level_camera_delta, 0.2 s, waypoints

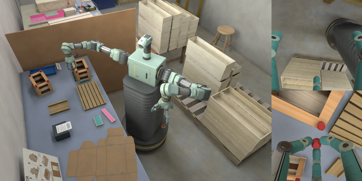R -614 1261 1531, 0 100 0, 35 0 -94, 18, tips 0 -19 148, 16 6 147, -14 8 145. L 195 1123 875, 0 100 0, -95 0 33, 142, tips 0 82 147, 71 -41 147, -71 -41 147. Base. Camera 1444, 0 72 70, 100 0 0

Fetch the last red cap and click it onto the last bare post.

R501499499500500500497t500501499i498500499m502499499 L501500499500500500500 B471478445
